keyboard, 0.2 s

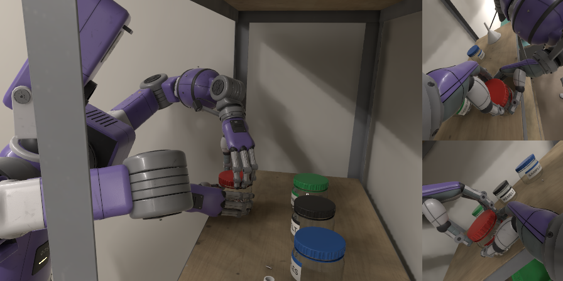R 61 344 805, 69 21 70, 71 0 -70, 76, tips 15 3 125, 21 94 126, 4 95 126, -12 93 122. L 58 302 805, 0 100 0, -27 0 96, 71, tips 16 -5 125, 21 -91 126, 4 -92 125, -13 -88 122. Camera 386, 0 26 97, 100 -2 0

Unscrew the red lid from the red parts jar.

R> x15 L> s1 q5 x15
